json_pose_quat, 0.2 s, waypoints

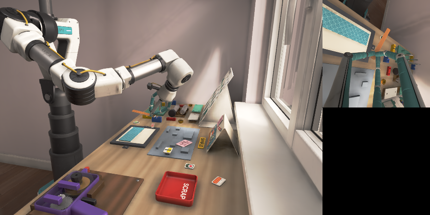R 450 125 86, -58 35 -74, 12 93 34, 0, tips 0 -10 198, 2 -1 195, -2 8 197. Base. Camera 871 -794 395, -36 89 -27, 93 38 -1
{"arm": {"position": [0.450, 0.125, 0.086], "rotation": [0.311, -0.002, -0.932, -0.185], "gripper": 0.000, "thumb": [0.000, -0.010, 0.198], "index": [0.002, -0.001, 0.195], "middle": [-0.002, 0.008, 0.197]}, "base": [0.000, 0.000, 0.000]}

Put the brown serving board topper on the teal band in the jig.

{"arm": {"position": [0.433, 0.115, 0.084], "rotation": [0.341, 0.204, -0.911, -0.111], "thumb": [0.000, -0.001, 0.195], "index": [-0.003, -0.002, 0.194], "middle": [0.004, -0.002, 0.193]}}
